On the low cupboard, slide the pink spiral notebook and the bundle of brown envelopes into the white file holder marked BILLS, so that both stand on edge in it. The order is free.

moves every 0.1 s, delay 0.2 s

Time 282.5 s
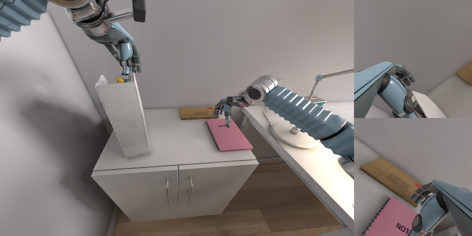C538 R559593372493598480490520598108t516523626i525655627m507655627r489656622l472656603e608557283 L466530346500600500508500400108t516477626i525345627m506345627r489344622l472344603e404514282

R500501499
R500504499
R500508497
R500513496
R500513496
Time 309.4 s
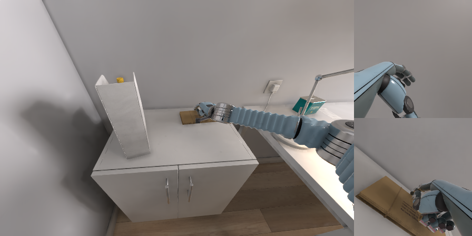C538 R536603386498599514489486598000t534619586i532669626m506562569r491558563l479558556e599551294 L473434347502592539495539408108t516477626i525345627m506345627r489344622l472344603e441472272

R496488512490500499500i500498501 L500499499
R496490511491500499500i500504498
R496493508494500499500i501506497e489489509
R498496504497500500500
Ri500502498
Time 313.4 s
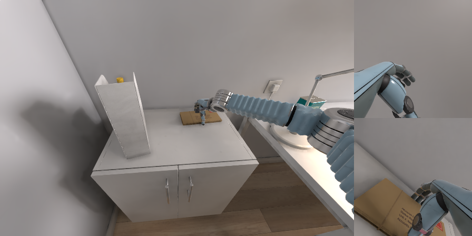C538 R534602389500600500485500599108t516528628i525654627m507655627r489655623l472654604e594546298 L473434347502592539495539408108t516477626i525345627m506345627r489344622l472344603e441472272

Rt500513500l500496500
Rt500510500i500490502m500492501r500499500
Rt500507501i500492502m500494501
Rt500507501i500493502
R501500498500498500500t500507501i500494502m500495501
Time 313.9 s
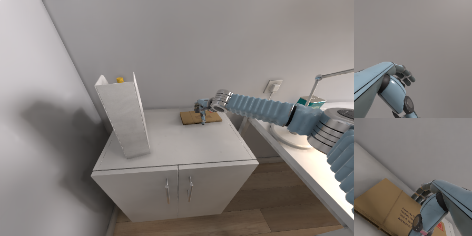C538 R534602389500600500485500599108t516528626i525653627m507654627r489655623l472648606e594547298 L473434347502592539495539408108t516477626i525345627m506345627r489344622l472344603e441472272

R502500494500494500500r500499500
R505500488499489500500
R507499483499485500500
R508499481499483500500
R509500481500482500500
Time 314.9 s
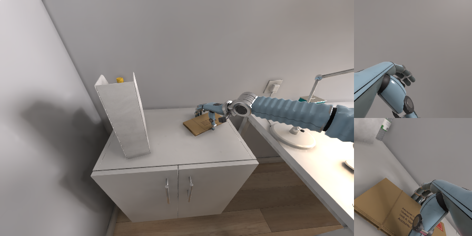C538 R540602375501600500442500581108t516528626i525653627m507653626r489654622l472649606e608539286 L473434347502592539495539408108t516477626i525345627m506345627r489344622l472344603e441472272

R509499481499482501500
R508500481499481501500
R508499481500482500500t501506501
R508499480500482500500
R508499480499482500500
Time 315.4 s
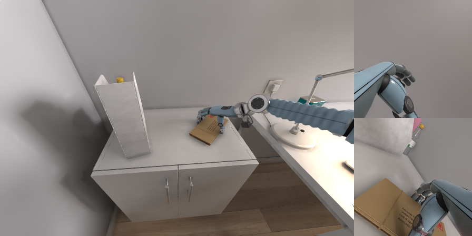C538 R545602364500600500418500557108t516528626i525653626m507654626r489654622l472649606e612543280 L473434347502592539495539408108t516477626i525345627m506345627r489344622l472344603e441472272

R508499481499482500500t500506501
R508499481499482500500e499503501
R508499481499482500500e498502503
R508499480499482500500e498503503
R508500480499481500500e497503504
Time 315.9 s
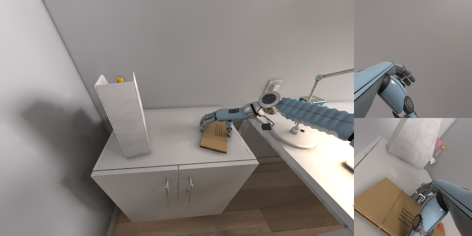C538 R550602354500600501404500527108t517527626i525653626m507654627r489654622l472649606e613545279 L473434347502592539495539408108t516477626i525345627m506345627r489344622l472344603e441473272

R509499481499481500500
R508499481499482500500
R508500481500482499500
R509500480499482499500
R509499481499482500500
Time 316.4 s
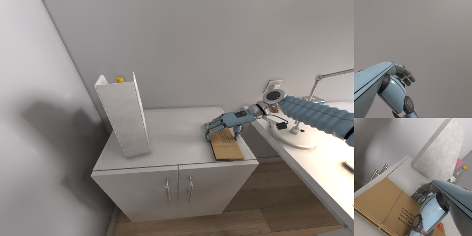C538 R554602343499600501400499492108t517527626i525653626m507654627r489654622l472649606e612547281 L473434347502592539495539408108t516477626i525345627m506345627r489344622l472344603e441472272

R508499481499482500500
R508500481500482499500
R507499483500484499500
R505499486499487499500
R503499492499492499500
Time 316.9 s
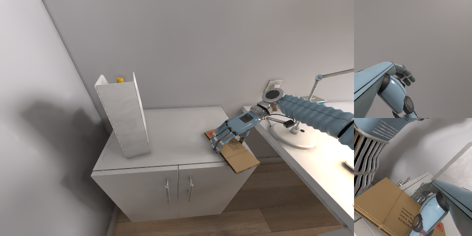C538 R559602333500600501409500459108t517527626i525653626m507654627r489654622l472649606e610548283 L473434347502592539495539408108t516477626i525345627m506345627r489344622l472344603e441472272

R502499497
hold
hold
hold
Rt500503500i500498500m500498500
R499498499t499500500i500500501m500500501r500500501
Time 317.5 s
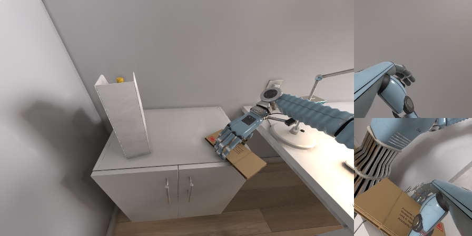C538 R561602330500600500413500451108t517528626i525653626m507654626r489654622l472649606e610548283 L473434347502592539495539408108t516477626i525345627m506345627r489344622l472344603e441472272

Rt500498500i500502500m500502500r500502500l500502500
R500497500t500496500i500504500m500504499r500504498l499508497
R500494500t500490498i500509496m500510495r500510494l500511493
R500490500t500489495i500509495m500510494l500509492
R500485499t500492496i500505497m500505497r500505497e501491500
R500483499l500503497e501489500
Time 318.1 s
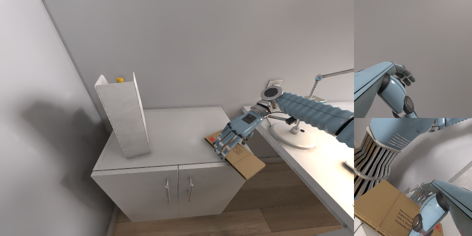C538 R561599330500600500413500451108t517520626i525662623m507663622r489664618l472659600e610547283 L473434347502592539495539408108t516477626i525345627m506345627r489344622l472344603e441472272

R500488499t500499499m500498501
hold
hold
hold
R505495492503496499500t500502502i500494503m500495503r500494504l500495505
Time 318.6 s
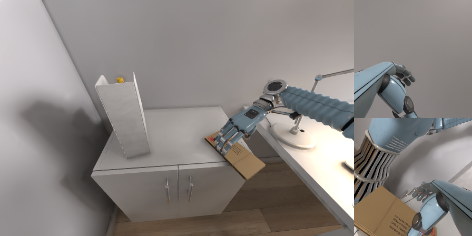C538 R561594330500600500413500451108t516515622i525664622m507663622r489665617l472662597e610544283 L472434347502592539495539408108t516477626i525345627m506345627r489344622l472344603e440473272

R511491484507493498500t500509504i500488505m500489505r500488505l500492508
R515489478509491497500t500511504i500488504m500489504r500488504l500492508
R516489475510490496500t500510502i500489502m500489502r500488502l501491505
R517491473511489495500i500487501m500487501r500487501l501490502
R519494471512488495500i500487500m500487500r500487500l500488500
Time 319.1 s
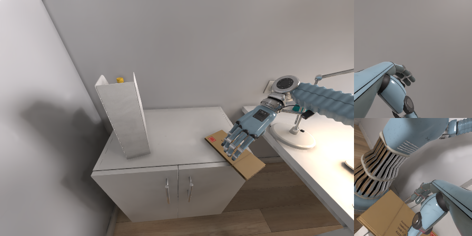C538 R567590322504599513420511441108t517525626i525650627m507651627r489651622l472652606e616537274 L473434347502592539495539408108t516477626i525345627m506345627r489344622l472344603e441472272

R519497470512488495500t499505501i500488500m500487500r500488500l499490499
R518500471512488495500t499510501i500488500m500488500r500488500l500489499
R518504473512487495500t500511500i500487500m500487500r500488500l500489499
R518508476512487495500t500512499i500488500m500488500r500488500l500489500
R518512479513488495500t500509499i500488500m500488500r500488500l500488500
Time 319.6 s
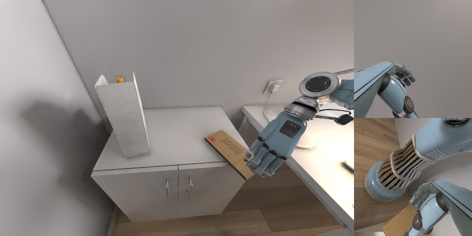C538 R577589308508592539438535430078t516535629i525630627m507630627r489631622l473632606e622521254 L472434347502592539495539408108t516477626i525345627m506345627r489344622l472344603e441472272

R517515482513488495500t500507500i500495500m500495500r500495500l500495500
R516519485512488494500t500512500i500495500m500495500r500495500l500495500
R516523489512488494500t500512500i500496500m500496500r500496500l500497500
R516526493513488494500t500512499e496490487
R516528496513488494500t500501500i500499500m500499500
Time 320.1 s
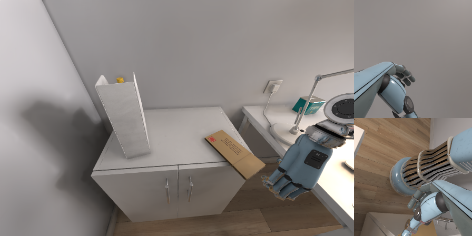C538 R586598300506578562460559429050t516552628i525618627m507619627r489619622l472621606e619506241 L472434347502592539495539408108t516477626i525345627m506345627r489344622l472344603e441472272

R514528500513488495500t500504500i499496500m500497500
R513529502513489495500t500504499i499500500m500499500
R511528504513489495500t500507500i500497500m500498500
R509526504513488496500t501512499i500494499m500497499
R508523504513487497500t500501500i501501500m500501500
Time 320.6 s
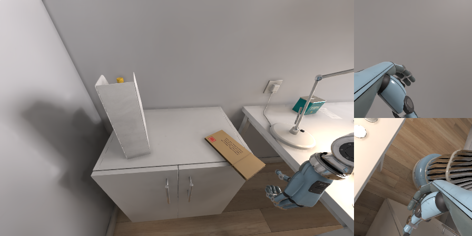C538 R594614302496559580482579441038t516561627i524615627m507615627r489617622l473620606e618505239 L473434347502592539495539408108t516477626i525345627m506345627r489344622l472344603e441473272

R506519504513487498500
R504515503513487499500i500505501
R502512502513487499500
R500508501512487500500
R499504499512487501500
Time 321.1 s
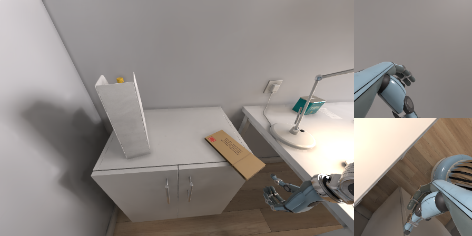C538 R595622304476537590498592461037t516562627i525616628m507616627r489617622l473620606e620508241 L473434347502592539495539408108t516477626i525345627m506345627r489344622l472344603e441473272

R498500498512486501500
R496496497511485502500
R494493496510485502500
R492492495509484502500
R490488495509484502500
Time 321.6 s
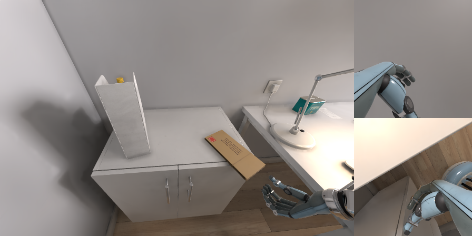C538 R592621303450517585502598482037t516562627i525616628m507616627r489617622l473620606e620508240 L473434347502592539495539408108t516477626i525345627m506345627r489344622l472344603e441473272

R489486495509484502500
R486483497508483502500
R484481498506483502500
R484480500505484502500
R483480503503485502500
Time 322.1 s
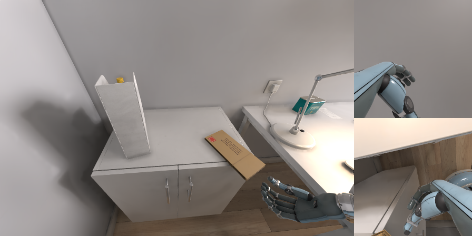C538 R584612300425503567501600497037t516562627i525616628m507616627r489617622l473620606e617504240 L473434347502592539495539408108t516477626i525345627m506345627r489344622l472344603e440473272

R483482505501486501500
R485485506501488500500
R491491504
R498497502500498500500
hold
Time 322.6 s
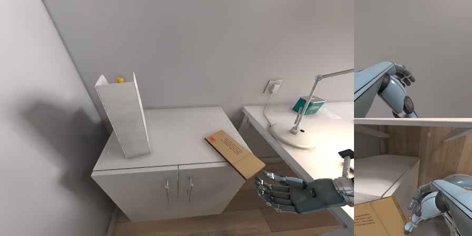C538 R576604301413500549500600500037t516562627i525616628m507616627r489617622l473620606e614499242 L472434347502592539495539408108t516477626i525345627m506345627r489344622l472344603e441473272

R500500500
R499500500t500504499i500495499m500495500r499495500l500495500
R495500502
R490500505t500505499i500495500m500495500r500495500l500495500
R485500508t500505502i500495501m500495501r500495500l500495500
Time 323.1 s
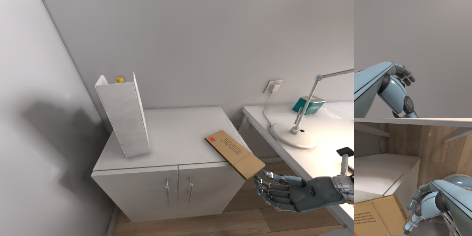C538 R575604302412500548500600500031t516565627i525612627m507613627r488613622l472616606e614499242 L473434347502592539495539408108t516477626i525345627m506345627r489344622l472344603e441473272

R482500509t500505500i500495500m500495500r500495500l500495500
R484501508t500506499i500495500m500495500r500495500l500495500
R489501506i500495500m500495500r500495500l500495500
R494500503500499500500i500495500m500495500r500495500l500495500
Rt500499502i500499500m500495500r500495500l500495500
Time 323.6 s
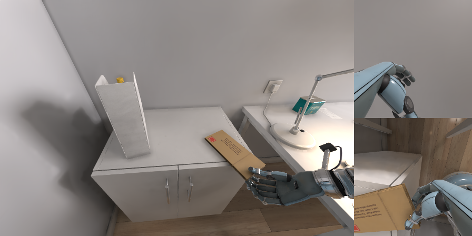C538 R567604306412500548500600500016t516573626i525605627m507606627r489606622l472609606e616502244 L473434347502592539495539408108t516477626i525345627m506345627r489344622l472344603e441473272

Rt500503499i500497499m500498499r500496500l500496500
Rt501510497i499493498m500497499
Rt501518494i498488497m500496498
Rr500496499
Rt501516494i499488497m499494498l500498500
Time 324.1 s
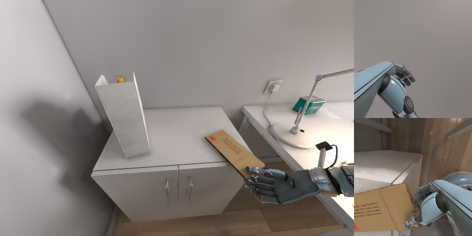C538 R566604306412500547500600500009t516576627i524602627m507602627r488602623l472603606e616502245 L473434347502592539495539408108t516477626i525345627m506345627r489344622l472344603e441473272

Rt502519490i499484496m499490498l500494500
hold
hold
R498488496498498504500
R497476494496496507500
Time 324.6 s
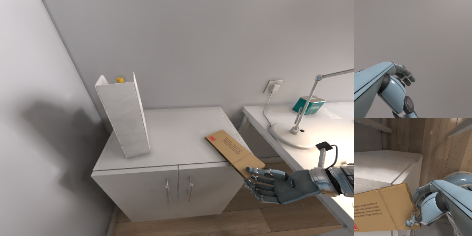C538 R566604306412500547500600500007t516576626i526600627m506601627r488601622l472597606e616502245 L473434347502592539495539408108t516477626i525345627m506345627r489344622l472344603e441473272

R496471497495495510500
R494470503494494512500
R491470513493494514500
R488470522492494515500
R485471531491496514500
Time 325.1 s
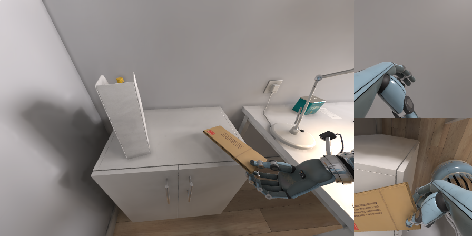C538 R563589307409488540481597488007t516576626i526600627m506600627r488600622l472597606e612497245 L472434347502592539495539408108t516477626i525345627m506345627r489344622l472344603e440473272

R481470537490498511500
R477467536490501508500
R474465532490503504500
R471461526489506501500e518551505
R471457522489508499500 Le500498497
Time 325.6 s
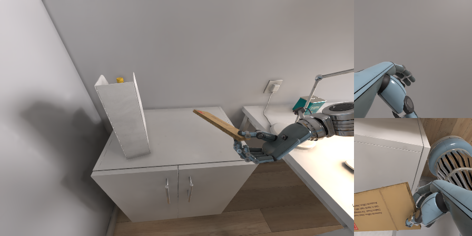C538 R552571324411481541466588468007t516576626i526600627m506600627r488600622l472597606e621516250 L473434347502592539495539408108t516477626i525345627m506345627r489344622l472344603e441473272

R465455517490508498500
R465456513489508498500
R465456511489508499500
R464457510489508500500
R462458510489509501500
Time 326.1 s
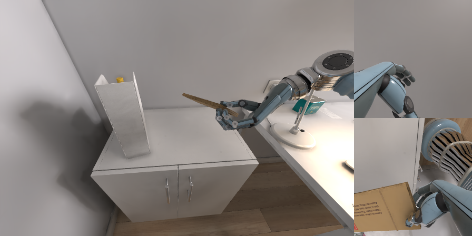C538 R535548334417495556464582454007t516576626i526600627m506600627r488600622l472597606e621531263 L472434347502592539495539408108t516477626i525345627m506345627r489344622l472344603e440472271

R462458510488509501500
R461460511488509503500
R460462513488509504500
R460463514488510505500
R459464514488510505500
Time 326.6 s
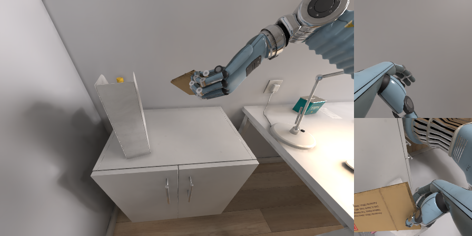C538 R514527341428509569454569444007t516576626i526600627m506600627r488600622l472597606e607529285 L473434347502592539495540408108t516477626i525345627m506345627r489344622l472344603e440472271

R459466515488510506500
R458468517488511507500
R457470518488512508500
R457472518488512509500
R457474519488512509500
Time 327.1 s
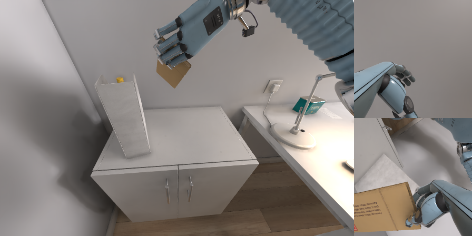C538 R491510351442520579436549440007t516576626i526600627m506600627r488600622l472597606e587519300 L473434347502592539495539408108t516477626i525345627m506345627r489344622l472344603e440472271

R457476519488512509500
R458478517489512509500
R458480516489512509500
R459482515488512508500
R460484514488511508500
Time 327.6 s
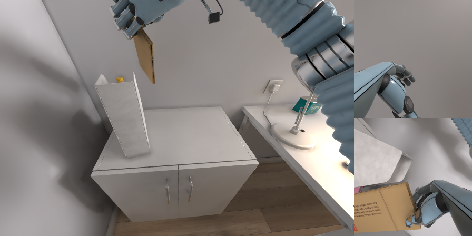C538 R468498361456533584418524448007t516576626i526600627m506600627r488600622l472597606e566510307 L473434347502592539495539408108t516477626i525345627m506345627r489344622l472344603e440472271

R463486511489511507500
R466489508490510506500
R471491505491509505500
R477493503492507504500
R487496502496504502500
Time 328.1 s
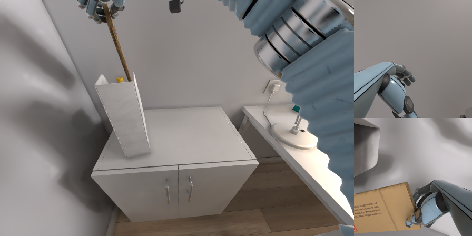C538 R448493366468547582408506461007t516576626i526600627m506600627r488600622l472597606e546503306 L473434347502592539495539408108t516477626i525345627m506345627r489344622l472344603e441472271

R497499501499502501500
hold
hold
hold
R500499500
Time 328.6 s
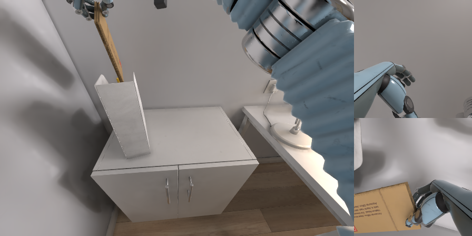C538 R445492366471550581406502465007t516576626i526600627m506600627r488600622l472597606e543502305 L473434347502592539495539408108t516477626i525345627m506345627r489344622l472344603e440472271

R500503498500500501500
R500510495501500502500
R501523491498500501500
R503536487493500499500
R504543486490500497500
R504546487488500496500
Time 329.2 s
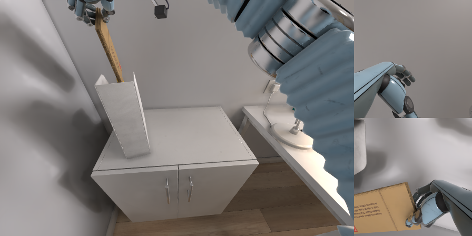C538 R445499364470552580406500465007t516576626i526600627m506600627r488600622l472597606e550506307 L472434347502592539495539408108t516477626i525345627m506345627r489344622l472344603e440472271

R503546492487499496500
R501544499487499496500
R498543508488500496500
R496543515490500497500
R496542517492500497500
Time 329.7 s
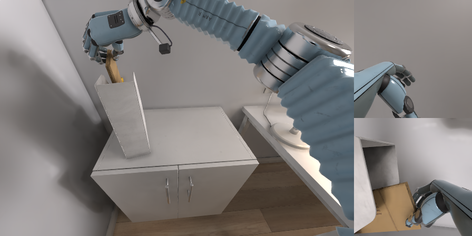C538 R446525360475570567406499465007t516576626i526600627m506600627r488600622l472597606e552516310 L473434347502592539495539408108t516477626i525345627m506345627r489344622l472344603e440472271

R497538517493500498500
R496533517494500498500
R496528516495500498500
R496521512496501498500
R497514509496501498500
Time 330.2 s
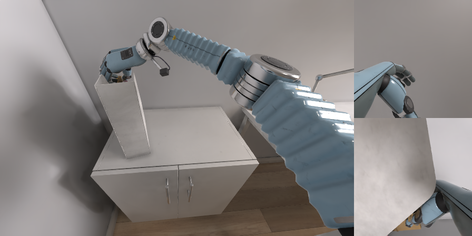C538 R444547369478580555406498465007t516576626i526600627m506600627r488600622l472597606e541526312 L473434347502592539495539408108t516477626i525345627m506345627r489344622l472344603e441472271

R498507506497500499500
R499502502
hold
hold
Rt501510496i498492498m500496499r500498500
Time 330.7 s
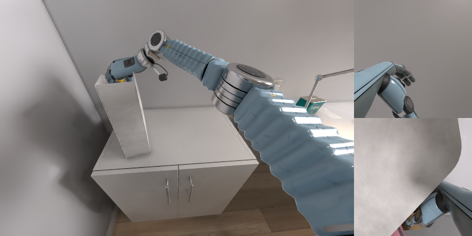C538 R443553372479584551406498465007t516576626i526600627m506600627r488601622l472597606e535528312 L473434347502592539495539408108t516477626i525345627m506345627r489344622l472344603e440472271

R500500500t501500500i500499500m500499500r500499500
Rt500498500i500502500m500502500r500502500l500502500
R501498500t500496500i500504500m500505500r500505500l500505500
R501492500t500495501i501513500m500510500r500507500l500513501
R501484499t500481500i500525499m500519500r500523500l499523502
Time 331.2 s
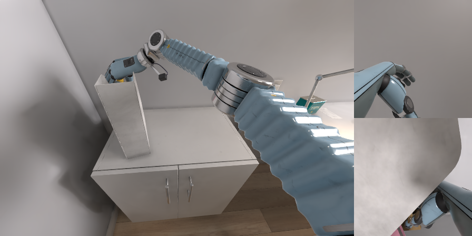C538 R443552372480584551406498465013t516573626i525602627m506603627r488603622l472599606e535527312 L472434347502592539495539408108t516477626i525345627m506345627r489344622l472344603e440472271

R501475494t501483502i500523500m500518501l499526500
R505469492t500484501i499514500m500516500r500518499l501517499
R516467495500502500500t500491501l501510498
R528469499500504500500t499493498i499500500r500503500
R538474502500505500500t500500498
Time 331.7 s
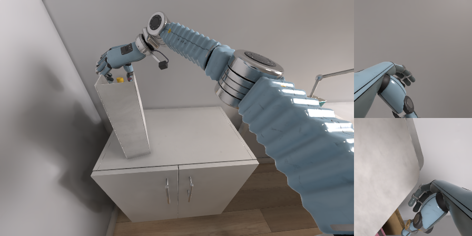C538 R447539370480584551406498467060t516550629i525628627m506626628r488627622l472628607e538520311 L472434347502592539495539408108t516477626i525345627m506345627r489344622l472344603e441472271

R542478503500505500500
R541480503499505500500
R539480503499505500500
R536481502500504500500
R532483502500504500500
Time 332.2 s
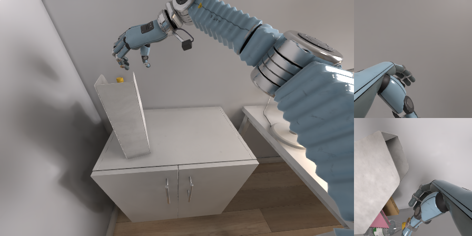C538 R468526372485584553403498476059t516551628i525627627m506627627r488628622l472630606e557514310 L473434347502592539495539408108t516477626i525345627m506345627r489344622l472344603e440472271

R528485502500504499500
R524488501500503499500
R514493500500502500500
hold
hold
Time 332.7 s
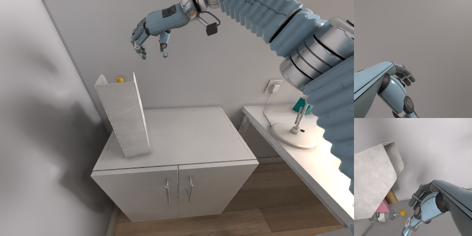C538 R482519373489583554402498482059t516551628i525627627m506627627r488628622l472630606e566511307 L472434347502592539495539408108t516477626i525345627m506345627r489344622l472344603e440472271

hold
hold
hold
hold
hold
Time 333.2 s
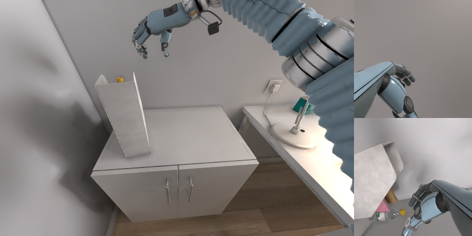C538 R482519373489583554402498483059t516551628i525627627m506627627r488628622l472630606e566511307 L472434347502592539495539408108t516477626i525345627m506345627r489344622l472344603e440472271

hold
hold
hold
hold
hold
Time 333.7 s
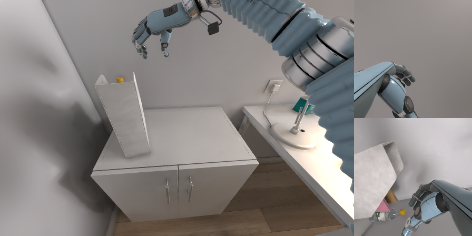C538 R482519373489583554402498483059t516551628i525627627m506627627r488628622l472630606e566511307 L472434347502592539495539408108t516477626i525345627m506345627r489344622l472344603e440472271

done
